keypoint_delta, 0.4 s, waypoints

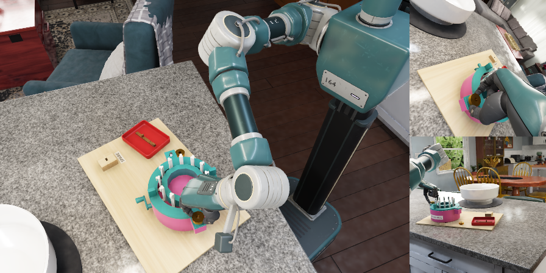R -17 614 308, -2 100 6, -90 -4 44, 12, tips 15 29 124, 15 67 126, 7 45 63, -10 42 57, -22 41 51. Base. Camera 721, 0 75 66, 100 1 0

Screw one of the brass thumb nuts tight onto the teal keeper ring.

R499500500508499507494500494t500497500i500502499m500499501r500500500l501499501 B500500500
